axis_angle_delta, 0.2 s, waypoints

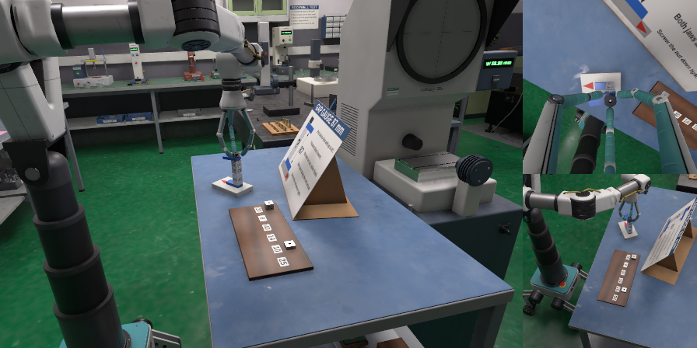R 502 171 143, 0 0 -100, 10 -99 0, 32, tips 0 -22 200, 19 11 199, -19 12 200. Base. Camera 422 -883 498, 14 91 -38, 99 -17 -3

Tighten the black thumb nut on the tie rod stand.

position: 0.0 0.0 0.0; rotation: 0.00 -0.01 1.00 35.5; gripper: 3.2; thumb: 0.0 0.0 0.0; index: 0.0 0.0 0.0; middle: 0.0 0.0 0.0
base: 0.0 0.0 0.0
